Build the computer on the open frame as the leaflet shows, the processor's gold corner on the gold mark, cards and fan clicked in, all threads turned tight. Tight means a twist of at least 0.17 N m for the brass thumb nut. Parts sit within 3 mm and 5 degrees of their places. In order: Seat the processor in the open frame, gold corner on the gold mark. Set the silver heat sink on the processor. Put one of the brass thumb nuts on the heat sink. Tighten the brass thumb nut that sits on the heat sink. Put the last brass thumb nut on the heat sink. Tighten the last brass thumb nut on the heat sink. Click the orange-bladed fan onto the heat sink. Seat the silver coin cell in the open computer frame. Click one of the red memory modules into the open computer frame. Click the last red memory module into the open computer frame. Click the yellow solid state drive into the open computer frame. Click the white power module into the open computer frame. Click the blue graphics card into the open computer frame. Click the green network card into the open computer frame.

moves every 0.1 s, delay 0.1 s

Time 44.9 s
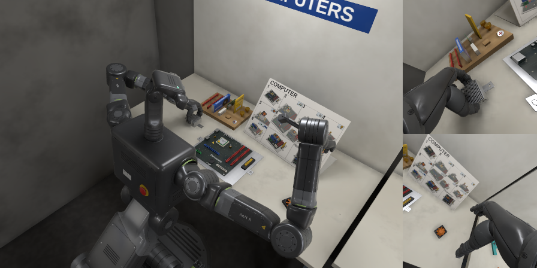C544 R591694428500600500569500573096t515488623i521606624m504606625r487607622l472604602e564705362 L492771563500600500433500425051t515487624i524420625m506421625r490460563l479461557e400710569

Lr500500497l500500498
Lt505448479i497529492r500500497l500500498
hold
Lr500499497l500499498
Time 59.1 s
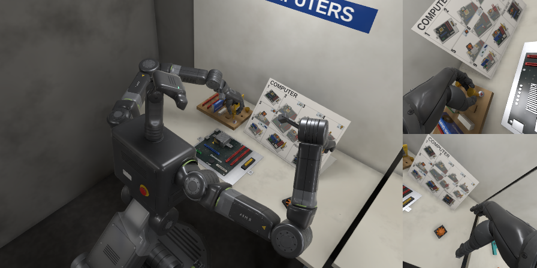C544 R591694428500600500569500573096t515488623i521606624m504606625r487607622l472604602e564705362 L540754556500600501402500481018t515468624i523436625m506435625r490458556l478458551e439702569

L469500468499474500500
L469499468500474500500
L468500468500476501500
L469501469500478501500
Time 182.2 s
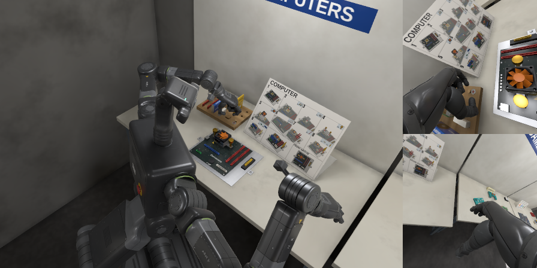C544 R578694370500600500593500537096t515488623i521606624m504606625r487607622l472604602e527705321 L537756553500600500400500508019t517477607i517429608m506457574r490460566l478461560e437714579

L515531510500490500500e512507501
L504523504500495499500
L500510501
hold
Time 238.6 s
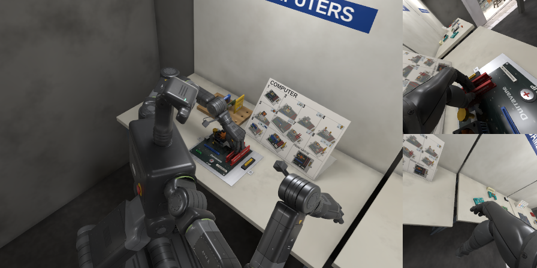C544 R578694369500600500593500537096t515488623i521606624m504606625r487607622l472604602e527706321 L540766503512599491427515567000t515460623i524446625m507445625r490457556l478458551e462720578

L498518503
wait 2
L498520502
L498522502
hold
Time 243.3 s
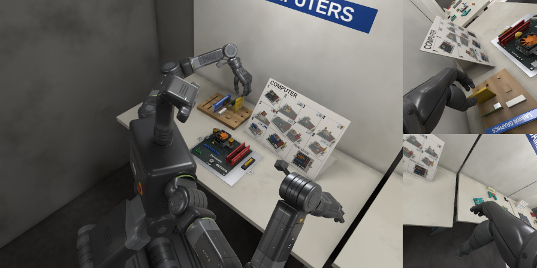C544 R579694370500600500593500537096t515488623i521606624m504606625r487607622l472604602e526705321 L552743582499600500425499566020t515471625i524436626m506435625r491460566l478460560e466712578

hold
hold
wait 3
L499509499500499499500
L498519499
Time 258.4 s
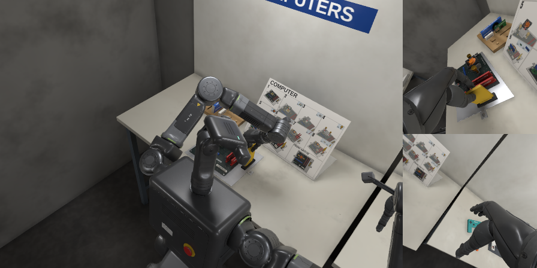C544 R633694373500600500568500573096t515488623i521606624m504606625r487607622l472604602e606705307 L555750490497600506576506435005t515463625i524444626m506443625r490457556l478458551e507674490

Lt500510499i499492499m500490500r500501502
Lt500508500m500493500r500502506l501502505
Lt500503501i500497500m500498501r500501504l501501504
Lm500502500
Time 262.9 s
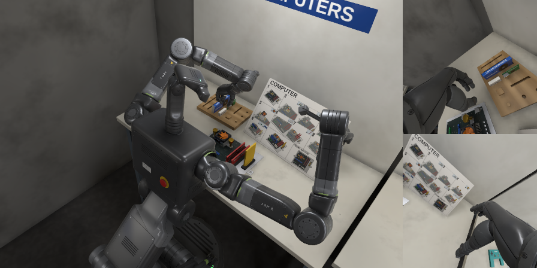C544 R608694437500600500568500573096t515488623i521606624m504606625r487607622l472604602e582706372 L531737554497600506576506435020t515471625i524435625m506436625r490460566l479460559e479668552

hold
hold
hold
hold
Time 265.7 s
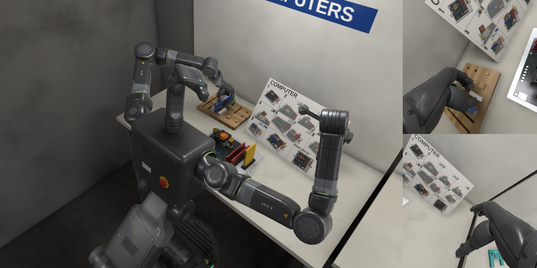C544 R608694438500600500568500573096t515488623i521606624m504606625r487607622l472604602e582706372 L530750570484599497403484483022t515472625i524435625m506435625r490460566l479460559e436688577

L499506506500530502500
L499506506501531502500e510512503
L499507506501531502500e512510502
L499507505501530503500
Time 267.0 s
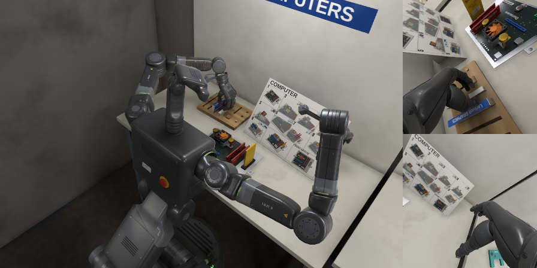C544 R608694438500600500568500573096t515488623i521606624m504606625r487607622l472604602e582706372 L529759575482597516428476565022t515472625i524435625m506435625r490460566l479460559e446701580

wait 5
L499509500
L499518500e502506501
L498521500e502507501
L499515500e500506501
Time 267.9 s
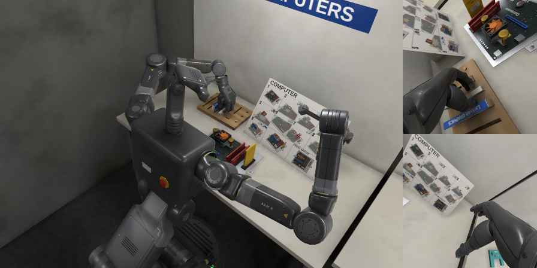C544 R608695438500600500568500573096t515488623i521606624m504606625r487607622l472604602e582706372 L529764575482597516428476565022t515472625i524435625m506435625r490460566l479460559e446702580

L499508500e500503500
hold
L499498500
Lt500496500i500503500m500502500
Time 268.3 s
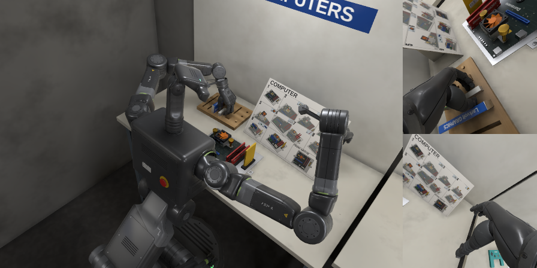C544 R608694438500600500568500573096t515488623i521606624m504606625r487607622l472604602e582705372 L530767575482597516428476565022t515472625i524435625m506435625r490460566l479460559e447703580

Lt500494500i500505500m500505500
Lt500494500i500506500
Lt500495500i500506500m500505500
Lt500499500m500505500
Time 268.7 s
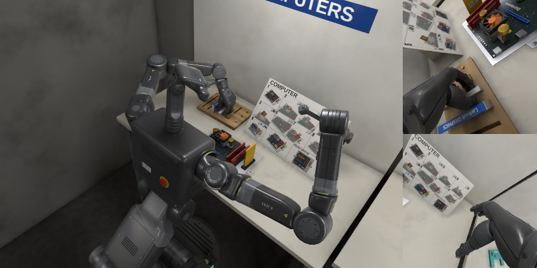C544 R608694438500600500568500573096t515488623i521606624m504606625r487607622l472604602e582706372 L530767575482597516428476565013t515467625i524439626m506439625r490460566l479460559e447704580

Lt501490497i499505498m500504498
Lt504470487i497514494m499511494r500500498l500500498
Lt507455474i495522490m499519489r500500497
Lt508453470i495525488m499522487r500500497l500500497
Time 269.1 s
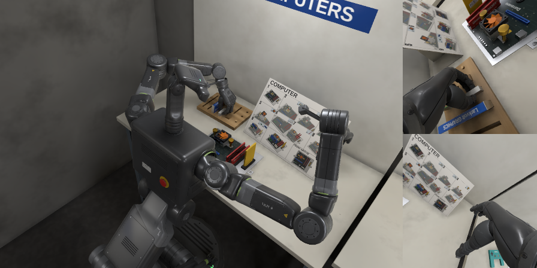C544 R608694438500600500568500573096t515488623i521606624m504606625r487607622l472604602e582706372 L530767575482597516428476565009t515464624i525441626m505441625r490460565l479460558e447704580

Li492526487m500523486r500500497
Lr500500497l501499498
Lr500500497l501499498
Lt506455471m498523487r500500497l500499498
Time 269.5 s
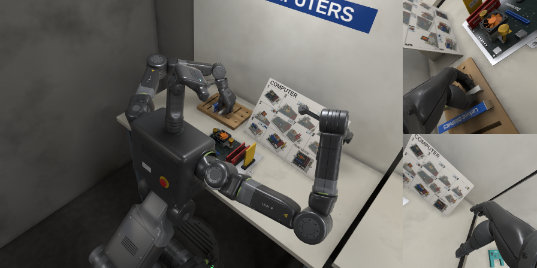C544 R608694438500600500568500573096t515488623i521606624m504606625r487607622l472604602e582705372 L530767575482597516428476565007t516464624i525441626m507441625r490460561l479460555e447704580

hold
L498496500r500499498l500500498
L498490500
L498483500r499499498l500499498
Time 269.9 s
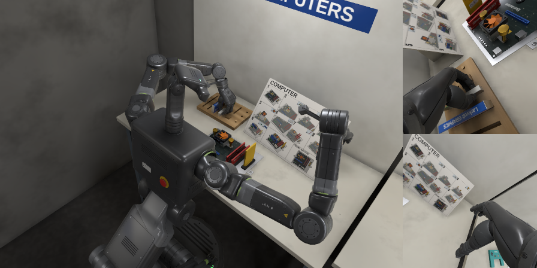C544 R608694438500600500568500573096t515488623i521606624m504606625r487607622l472604602e582706372 L529767575482597516428476565007t516463624i525441626m506441625r491460558l479459553e447704580

L499479500
L499483500
L499490500i493527486m498523486r500498499
hold
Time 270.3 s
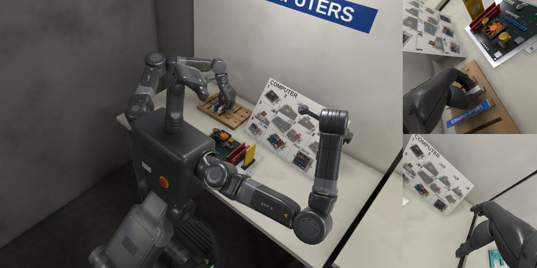C544 R608694438500600500568500573096t515488623i521606624m504606625r487607622l472604602e582705372 L529760575482597516428476565007t516463624i525441626m506441625r490459556l478458551e446701580

hold
hold
L498495487500505499500
L497489472499510499500
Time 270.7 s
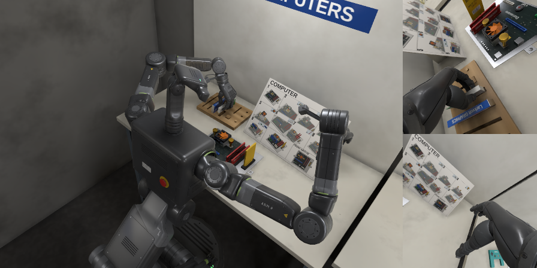C544 R608694438500600500568500573096t515488623i521606624m504606625r487607622l472604602e582706372 L529759575482597516428476565007t516463624i525441626m507441625r490457556l478458551e446701579

L496484458498517499500e503491498
L495481451498522498500
L495482447498524498500
L494483448497525499500
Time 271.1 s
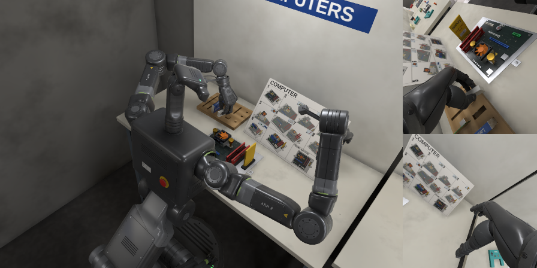C544 R608694438500600500568500573096t515488623i521606624m504606625r487607622l472604602e582705372 L529753557489598518447479582007t516463624i525441626m507441625r490457556l478458551e447698579

L494485450496526499500e517495496
L495486451496527499500
L496488453496526499500
L495489452496526500500
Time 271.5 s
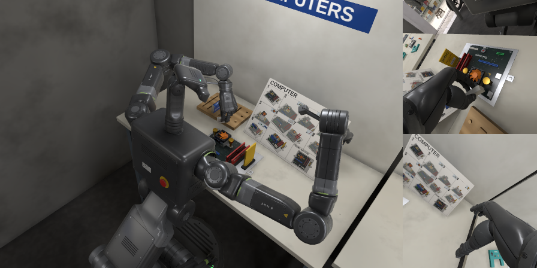C544 R608694438500600500568500573096t515488623i521606624m504606625r487607622l472604602e582706372 L527747537497599517480483597007t516463624i525441626m507441625r490457556l478458551e453696577

L495492452496526500500e529499491
L495494452497526500500e532497488
L495497451497526501500e537501485
L496499451496526501500e538503483
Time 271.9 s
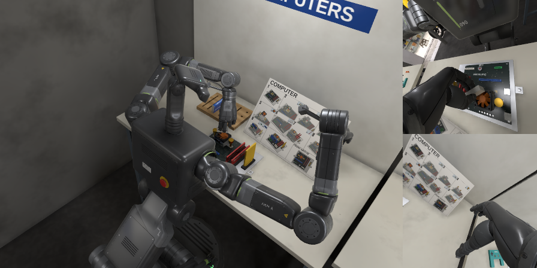C544 R608694438500600500568500573096t515488623i521606624m504606625r487607622l472604602e582706372 L526745516502599512517487598007t516463624i525441626m507441625r490457556l478458551e465696574

L496503449496526501500e541505479
L496506447497525501500e543507475
L495510447497524502500e544507470
L496512450497522502500
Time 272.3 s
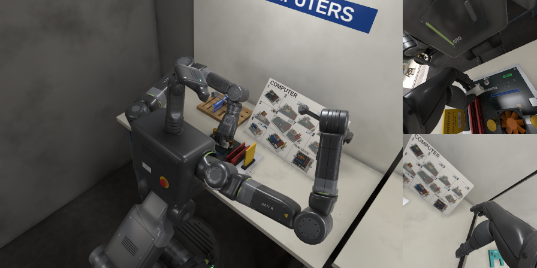C544 R608694438500600500568500573096t515488623i521606624m504606625r487607622l472604602e582705372 L525747495504600506552492585007t516463624i525441626m507441625r490457556l478458551e482698566

L496514463498516501500
L497515477499510500500
L498510491
hold
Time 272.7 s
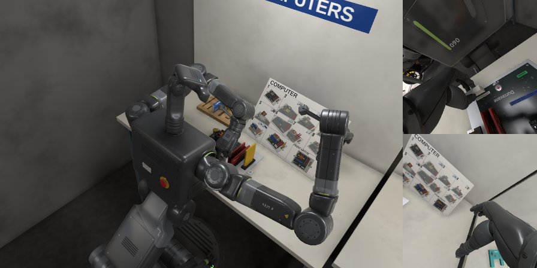C544 R608694438500600500568500573096t515488623i521606624m504606625r487607622l472604602e582705372 L524753481503600504568495573007t516463624i525441626m507441625r490457556l478458551e495701556

hold
Lt505456472
hold
hold
hold
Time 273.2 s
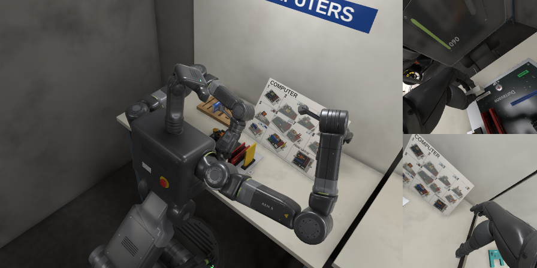C544 R608694438500600500568500573096t515488623i521606624m504606625r487607622l472604602e582705372 L524753481503600504568495573007t516463624i525441626m507441625r490457556l478458551e495702555

hold
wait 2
L499508500
L499518501501500499500
L498522501502500498500
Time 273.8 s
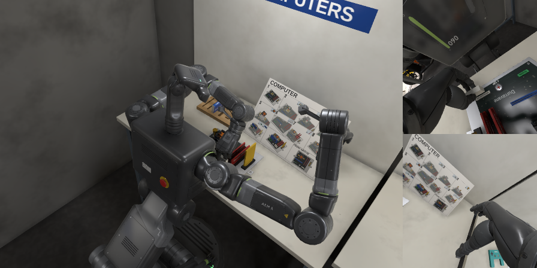C544 R608694438500600500568500573096t515488623i521606624m504606625r487607622l472604602e582705372 L524755481503600504568495573007t516463624i525441626m507441625r490457556l478458551e495703555

L498518500e502504499
L499510500
L499503500500500499500
hold
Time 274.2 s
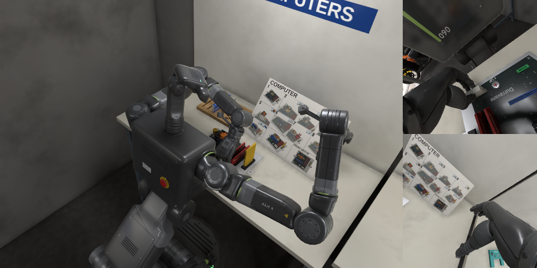C544 R608694438500600500568500573096t515488623i521606624m504606625r487607622l472604602e582706372 L524762481505600505568493573007t516463624i525441626m507441625r490457556l478458551e496705555

hold
hold
L499500501
L499501501
L499502500
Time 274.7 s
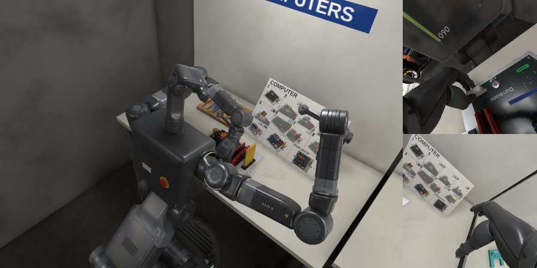C544 R608694438500600500568500573096t515488623i521606624m504606625r487607622l472604602e582705372 L524762481506600505568492573007t516463624i525441626m507441625r490457556l478458551e496705555

L499502500
L499503500
L499503500
L499502500
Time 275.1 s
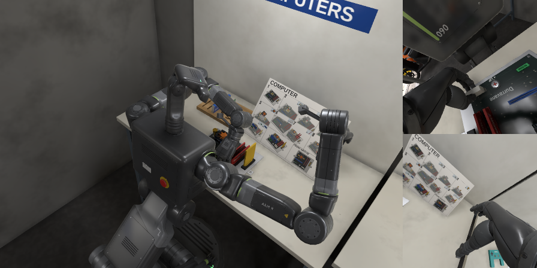C544 R608694438500600500568500573096t515488623i521606624m504606625r487607622l472604602e582705372 L524763481506600505568492573007t516463624i525441626m507441625r490457556l478458551e496706555

L499502500
hold
L498502501
hold
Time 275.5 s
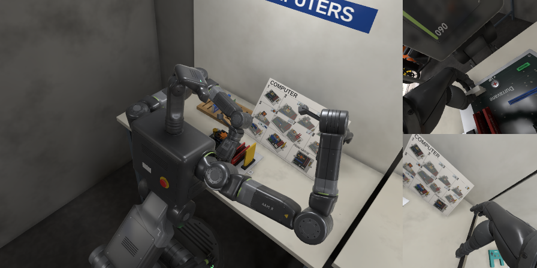C544 R608694438500600500568500573096t515488623i521606624m504606625r487607622l472604602e582705372 L525764481506600505568492573007t515463624i525441625m507441625r490457556l478458551e496707555

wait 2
L499502501
L500504501
L500506501t506456473i493528485m498524485
L500508501
L500510502
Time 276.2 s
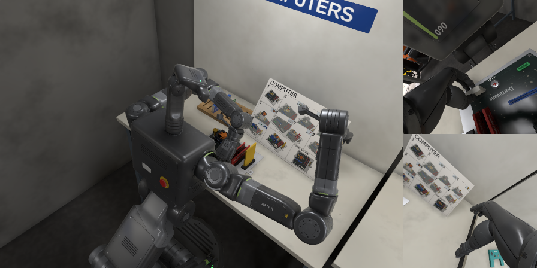C544 R608694438500600500568500573096t515488623i521606624m504606625r487607622l472604602e582705372 L524765481506600505568492573007t515463624i525441625m506441625r490457556l478458551e496707555

L501511502t508454470i494525487m499523487
hold
hold
hold
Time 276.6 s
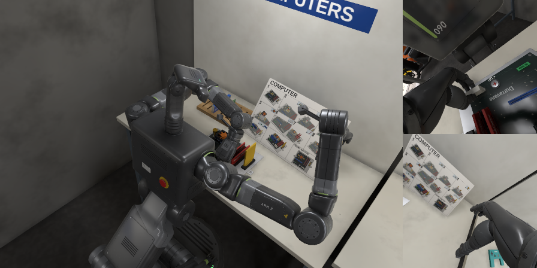C544 R608694438500600500568500573096t515488623i521606624m504606625r487607622l472604602e582706372 L525765481506600505568492573007t516463624i526441625m507441624r490457556l478458551e496708555

L499504502
L499499501t504464481i494519492m498518491
L499499501t501486495i498507498m499507497
Lt501501500i501500500m502500500
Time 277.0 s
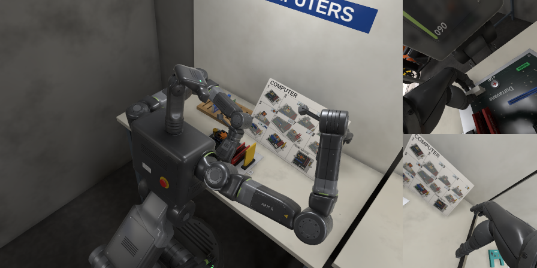C544 R608694438500600500568500573096t515488623i521606624m504606625r487607622l472604602e582706372 L524765481505600506568492573008t514463624i523441626m502440625r490457556l478458551e496708555

Lt502501500i502499500m504500500
Lt501502499i501499499m501499499
Li500499499m501499499
Lt500506500i500495500m501495500r500501501l500501501
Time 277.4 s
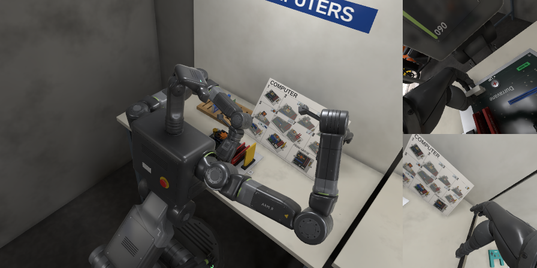C544 R608694438500600500568500573096t515488623i521606624m504606625r487607622l472604602e582705372 L525765481506600505568492573013t516466623i526438625m506438625r490457556l478458551e496708555

Li499495500m501494500r500503503l500500503
Lt499504501i499497500m500496500r500502506l500501504
Li499500500m499500500r500501504
Li499501500r500500503l501503504
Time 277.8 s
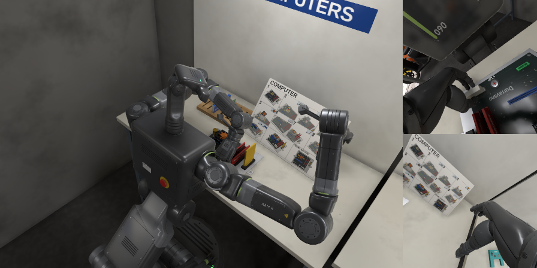C544 R608694438500600500568500573096t515488623i521606624m504606625r487607622l472604602e582705372 L525765481506600505568492573023t515472624i525434625m507433625r490460560l478459555e496708555

Lr500500502l501502503
Lm500501500r500500502l501501503
Lr500500502
L499492502500499500500t500501500i500499500m500499500r500500502e500492499
L500479504r500500502l500500501
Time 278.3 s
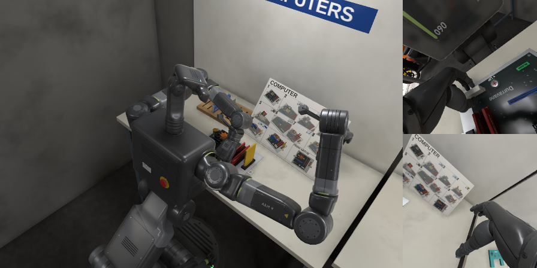C544 R608694438500600500568500573096t515488623i521606624m504606625r487607622l472604602e582705372 L525765481506600505568492573022t515472624i524435625m506434625r490460564l479461559e496708555

L502473516500495500500r500500502
L506477535500488500500t500501500
L509485550499482501500e468494527
L510490555499479501500e465496527
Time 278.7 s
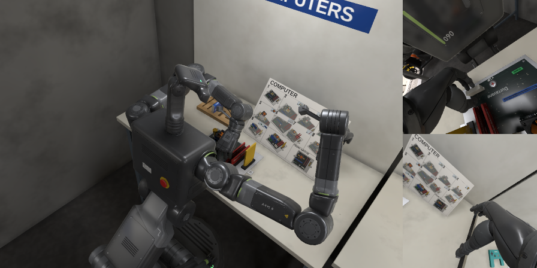C544 R608694438500600500568500573096t515488623i521606624m504606625r487607622l472604602e582705372 L526756488505600506562492578024t515473624i524434625m506433625r490460566l479461560e491703560

L510492556499477500500e464498525
L510493555499476500500e466499521
L509492556499475501500
L508493556499474501500
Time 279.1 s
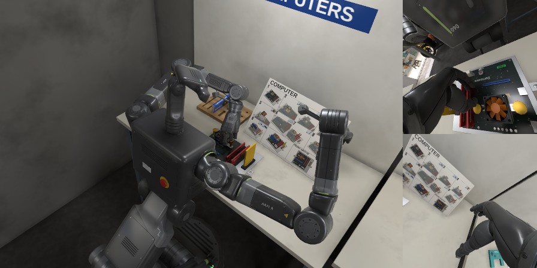C544 R608694438500600500568500573096t515488623i521606624m504606625r487607622l472604602e582706372 L530753511503600505534494594025t515473624i524434625m506433625r490460566l479461560e476702570

L506495556499474500500
L504495556499473500500e468499512
L502495557500473500500e468498510
L500495556500473500500e471498508
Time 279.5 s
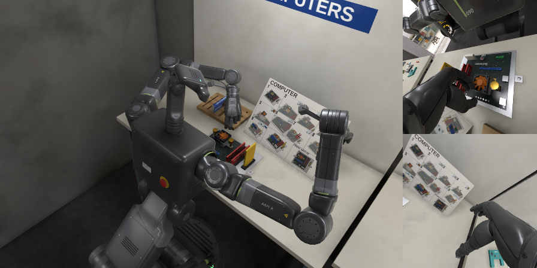C544 R608694438500600500568500573096t515488623i521606624m504606625r487607622l472604602e582706372 L533751534500600503497497600025t515473624i524434625m506433625r490460566l479461560e462703576

L498497556499474499500e472500507
L496498556499475499500e473502506
L494498556499475499500e474500504
L492498557500476499500
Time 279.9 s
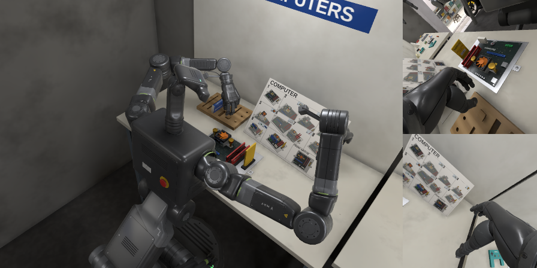C544 R608694438500600500568500573096t515488623i521606624m504606625r487607622l472604602e582706372 L533750557499600502460498592025t515473624i524434625m506433625r490460566l479461560e450703579

L491498556500478499500
L491501553499480500500
L493503545499484500500
L494508534500488500500
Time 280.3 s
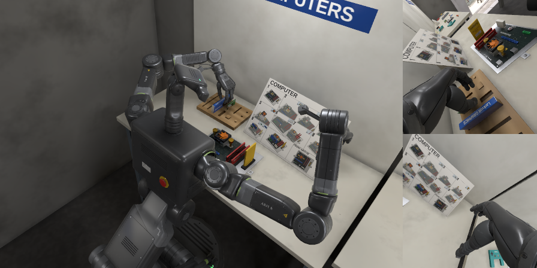C544 R608694438500600500568500573096t515488623i521606624m504606625r487607622l472604602e582706372 L530749580500600500433500574025t515473624i524434625m506433625r490460566l479461560e442704580

L496508519501494499500
L497504508
hold
hold
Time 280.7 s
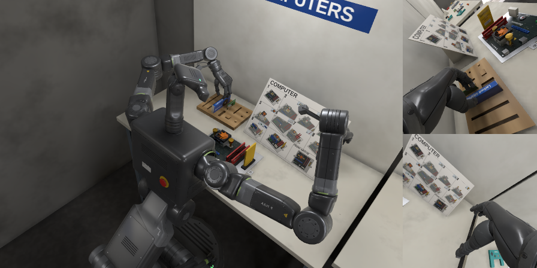C544 R608694438500600500568500573096t515488623i521606624m504606625r487607622l472604602e582706372 L528752590500600500425500566025t515473624i524434625m506433625r490460566l479461560e441706581

hold
hold
hold
L499499499
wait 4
L500509499
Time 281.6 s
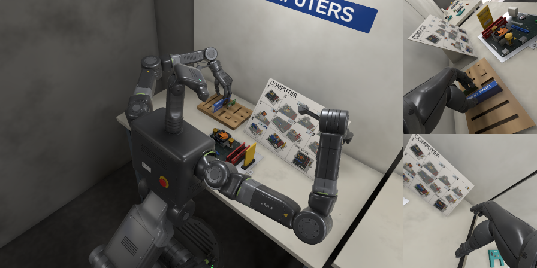C544 R608694438500600500568500573096t515488623i521606624m504606625r487607622l472604602e582705372 L528752590500600500425500567025t515473624i524434625m506433625r490460566l479461560e441706581

L500518499e502504501
L500521499
L499515500500500500500
L498508500
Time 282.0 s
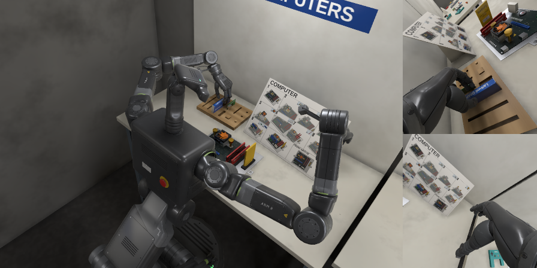C544 R608695438500600500568500573096t515488623i521606624m504606625r487607622l472604602e582706372 L529758589500600500425500567025t515473624i524434625m506433625r490460566l479461560e441708581

hold
hold
Lt500497500i500503500m500502500
Lt500495500i500505500m500504500
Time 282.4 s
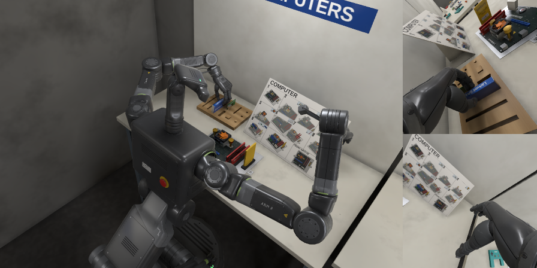C544 R608694438500600500568500573096t515488623i521606624m504606625r487607622l472604602e582706372 L528760590500600500425500567025t515473624i524434625m506433625r490460566l479461560e441709581

Li500505500m500504500
Lt500496500i500505500m500504500
Lt500496500i500505500m500504500
Lt500498500i499501500m500504500
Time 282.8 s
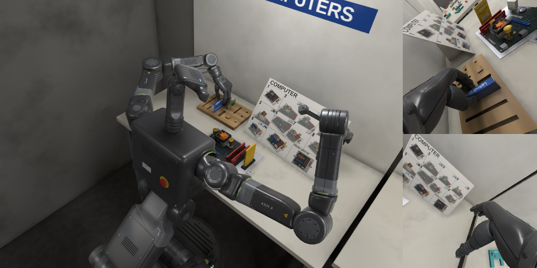C544 R608694438500600500568500573096t515488623i521606624m504606625r487607622l472604602e582706372 L528760590500600500425500567014t515468624i524439626m506438625r490460566l479461560e441709581

Lt500501500m500505500
Lt501489497i499507498m500504498r500500499
L499500500t504469487i497516494m499512493r500500497l500499498
Lt507454474i496523489m499519488l501500497
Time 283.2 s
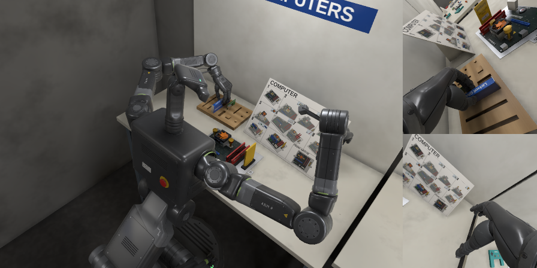C544 R608694438500600500568500573096t515488623i521606624m504606625r487607622l472604602e582706372 L528760590500600500425500567012t515468624i524442625m506441625r490460566l479461559e441709581

Lt507452470i495525487m499522487r500500497l501499497
Li496526487r500500497l501499497
Lt508454471r500500497
Lr500500497l500500498
